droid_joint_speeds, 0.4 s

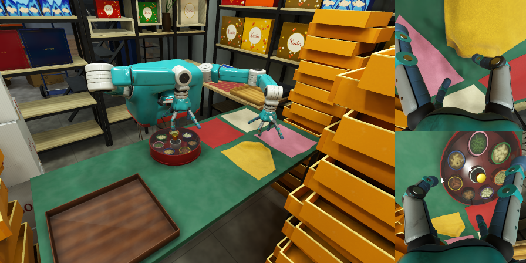R joints 112 54 -81 111 -66 86 145, 397 -122 187, 0 0 -100, -41 91 0, 103, tips 0 -58 123, 95 0 110, 0 58 124, -93 0 112. L joints 84 56 -67 79 -88 94 -43, 559 284 91, 0 1 -100, 12 -99 -1, 60, tips 0 37 123, 96 0 109, 0 -37 123, -96 0 108. Torso joints 321. Base. Camera 1097 -560 648, -68 52 -52, 59 81 4

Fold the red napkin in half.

[-0.06, -0.18, 0.07, -0.09, -0.06, 0.03, -0.56, 0.39, 0.000, 0.019, 0.001, 0.000, 0.000, 0.000, 0.000, -0.035, 0.001, 0.000, 0.000, 0.000, -0.03, 0.09, 0.01, 0.20, 0.02, -0.01, 0.75, 0.52, 0.000, 0.000, 0.000, 0.000, 0.000, 0.000, 0.000, 0.000, 0.000, 0.000, 0.000, 0.000, 0.000, 0.000, 0.000, 0.000]
